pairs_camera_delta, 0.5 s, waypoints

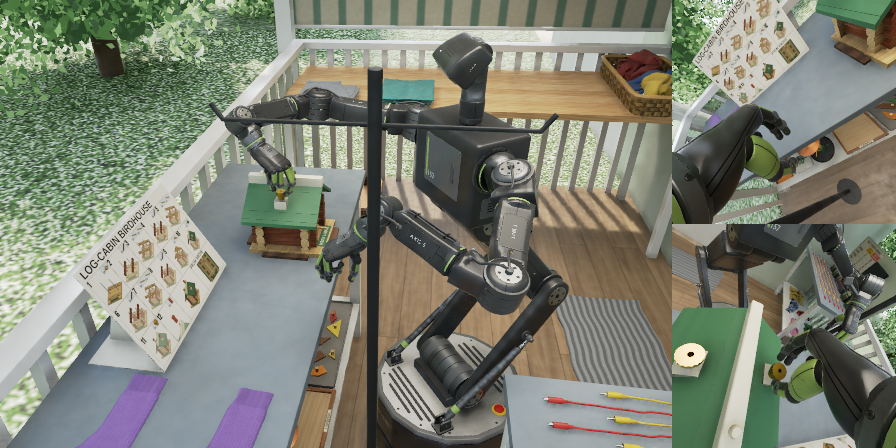R -159 -100 1568, 4 86 52, 87 23 -43, 31, tips 15 24 124, 23 70 125, 6 70 126, -10 40 66, -21 39 59. L 10 127 1334, 2 87 50, 99 7 -15, 37, tips 15 -21 124, 24 -73 125, 7 -73 125, -10 -40 66, -21 -39 60. Base. Camera 942, -3 -85 -53

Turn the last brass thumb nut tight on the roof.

R: position x=+0 y=+5 z=+4 rotation rx=-0.4 ry=-33.8 rz=-20.7 grip=+1 thumb thumb_x=+0 thumb_y=+0 thumb_z=+0 index index_x=+0 index_y=+1 index_z=+0 middle middle_x=+0 middle_y=+0 middle_z=+0 ring ring_x=+0 ring_y=+0 ring_z=+0 little little_x=+1 little_y=+0 little_z=+0 | L: position x=+1 y=+1 z=+0 grip=-1 thumb thumb_x=+0 thumb_y=+0 thumb_z=+0 index index_x=+0 index_y=+0 index_z=+0 ring ring_x=+0 ring_y=+0 ring_z=-1 little little_x=+0 little_y=+0 little_z=+0 | base forward=+0 left=+0 turn_left=+0.0
